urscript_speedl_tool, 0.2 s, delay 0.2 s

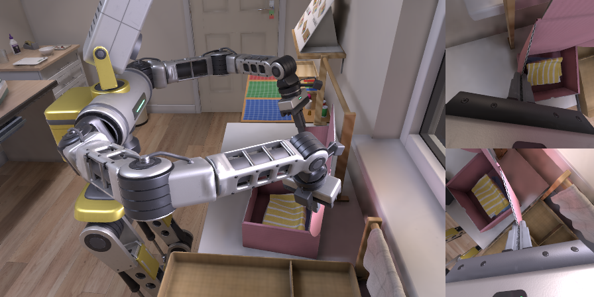R 179 536 554, 22 93 30, 78 1 -62, 3. L 224 535 898, 30 93 -21, -59 0 -81, 2. Base. Camera 810, -3 55 83, 100 6 0

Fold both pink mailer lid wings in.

speedl(in_tool([0.005, -0.027, 0.001, -0.15, 0.00, 0.35]), a=5) # right
rq_move(244) # right
speedl(in_tool([-0.004, 0.021, -0.001, 0.10, -0.01, -0.18]), a=5) # left
rq_move(248) # left
set_base([0.000, 0.000, 0.00])
